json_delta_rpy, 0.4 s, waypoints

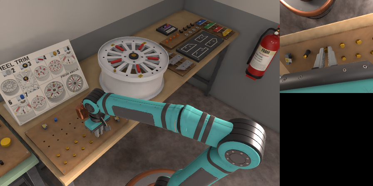R 434 119 26, 1 0 -100, -10 99 0, 11. Base. Camera -105 459 919, 48 -53 -70, -69 -72 8

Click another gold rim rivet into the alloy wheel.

{"arm": {"position": {"x": 40.5, "y": -89.9, "z": 107.9}, "rotation": {"roll": 0.0, "pitch": 0.1, "yaw": 0.0}, "grip": 0.00}, "base": {"forward": 0.2, "left": 0.0, "turn_left": 0.0}}
